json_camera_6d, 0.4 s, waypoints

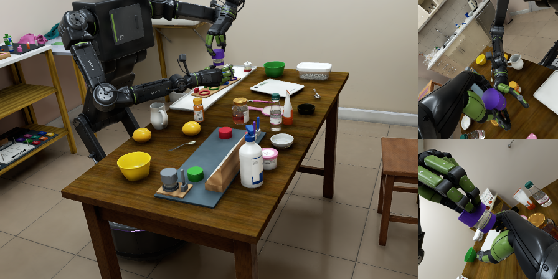R 55 -308 1835, 46 -43 78, 88 14 -45, 65, tips 15 7 125, 21 87 126, 4 87 126, -12 88 122, -27 86 110. L 33 -362 1759, 8 89 44, 69 -37 62, 46, tips 14 -14 124, 24 -74 125, 7 -74 125, -10 -43 56, -22 -42 51. Base. Camera 1514, -9 -89 -45
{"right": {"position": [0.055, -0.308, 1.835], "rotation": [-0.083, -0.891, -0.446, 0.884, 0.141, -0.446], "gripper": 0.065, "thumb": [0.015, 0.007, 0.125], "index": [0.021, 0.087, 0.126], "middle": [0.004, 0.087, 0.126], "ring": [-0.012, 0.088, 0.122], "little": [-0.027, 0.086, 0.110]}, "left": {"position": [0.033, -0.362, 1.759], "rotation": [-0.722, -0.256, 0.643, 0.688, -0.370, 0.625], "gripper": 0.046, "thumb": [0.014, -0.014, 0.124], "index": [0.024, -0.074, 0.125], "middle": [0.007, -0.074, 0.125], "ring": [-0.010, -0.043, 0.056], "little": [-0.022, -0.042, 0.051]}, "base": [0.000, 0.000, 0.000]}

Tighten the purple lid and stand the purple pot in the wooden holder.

{"right": {"position": [0.049, -0.302, 1.823], "rotation": [-0.083, -0.891, -0.446, 0.884, 0.141, -0.446], "gripper": 0.066, "thumb": [0.015, 0.006, 0.125], "index": [0.021, 0.088, 0.126], "middle": [0.004, 0.087, 0.126], "ring": [-0.012, 0.088, 0.122], "little": [-0.028, 0.090, 0.109]}, "left": {"position": [0.099, -0.431, 1.776], "rotation": [-0.874, -0.155, 0.460, 0.479, -0.431, 0.765], "gripper": 0.030, "thumb": [0.017, -0.038, 0.120], "index": [0.022, -0.062, 0.123], "middle": [0.007, -0.064, 0.122], "ring": [-0.010, -0.043, 0.055], "little": [-0.021, -0.042, 0.051]}, "base": [0.000, 0.000, 0.000]}
